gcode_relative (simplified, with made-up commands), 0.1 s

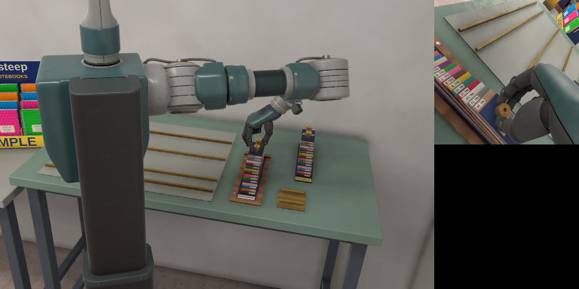R 333 -467 78, 1 0 -100, 17 98 0, 12, tips 13 33 124, 24 60 125, 7 60 125, -10 40 59, -21 40 53. Base. Camera -854 7 768, 84 -24 -48, -25 -97 4

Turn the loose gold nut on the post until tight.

G91 G1 X0.0 Y0.0 Z0.0 A0.0 B0.0 C0.0 S0.1
M100 (thumb) 1.2 1.4 -0.5
M100 (middle) -0.6 -1.4 -0.6
M100 (ring) 0.4 0.8 -1.9
M100 (little) -0.4 0.8 -1.2
